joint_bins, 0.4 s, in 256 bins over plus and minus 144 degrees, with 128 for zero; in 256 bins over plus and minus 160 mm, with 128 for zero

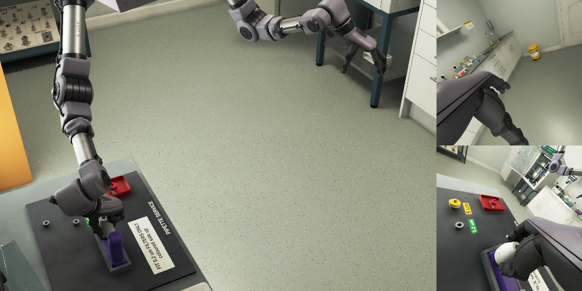R joints 31 28 45 52 -104 -130, 421 -457 855, 0 0 -100, -37 93 0, 33, tips 14 21 124, 23 70 125, 5 69 125, -11 40 65, -27 38 58. L joints 19 20 99 3 -78 33, 577 429 1061, 13 -4 -99, -86 -50 -9, 96, tips 15 12 123, 26 -105 124, 5 -106 125, -16 -106 122, -40 -102 103. Torso joints 585. Base. Camera 1515 -968 1990, -61 52 -60, 66 75 -2

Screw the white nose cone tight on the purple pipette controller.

108 136 152 145 154 170 46 129 138 121 127 120 124 128 120 124 128 128 126 128 128 126 128 128 128 128 128 128 255 128 128 128 128 128 128 128 128 128 128 128 128 128 128 128 128 128 128 128
